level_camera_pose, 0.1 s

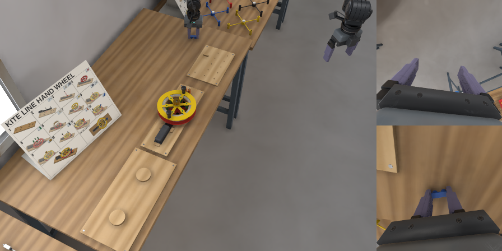R 23 1282 1543, 1 100 -1, -100 1 8, 34. L 595 980 1062, 0 100 0, 94 0 34, 94. Base. Camera 2097, 0 81 59, 100 0 0
R506820636501600499400501508034 L649745516500600500594500534094 B500500500

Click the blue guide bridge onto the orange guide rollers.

R505814631501600499400501509024 L649745515
